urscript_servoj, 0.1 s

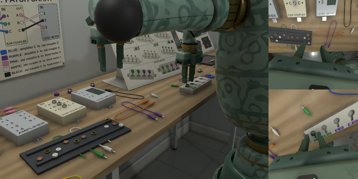R joints 102 6 -112 110 109 -80 129, 353 22 55, -2 1 -100, -4 -100 -1, 29. L joints 109 99 -91 132 136 -121 75, 312 422 189, -1 0 -100, 0 -100 0, 50. Torso joints 285. Base. Camera -367 832 405, 76 -55 -35, -59 -81 0
servoj([1.7853, 0.1075, -1.9473, 1.9161, 1.9037, -1.4049, 2.2495]) # right
rq_move(189) # right
servoj([1.8961, 1.7291, -1.5854, 2.3069, 2.3749, -2.1057, 1.3033]) # left
rq_move(140) # left
set_torso([0.285])
set_base([0.000, 0.000, 0.0000])

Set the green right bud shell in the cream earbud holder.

servoj([1.8334, 0.1807, -1.9060, 1.9611, 1.9690, -1.4541, 2.0712]) # right
rq_move(184) # right
servoj([1.8959, 1.7272, -1.5852, 2.3072, 2.3751, -2.1060, 1.3057]) # left
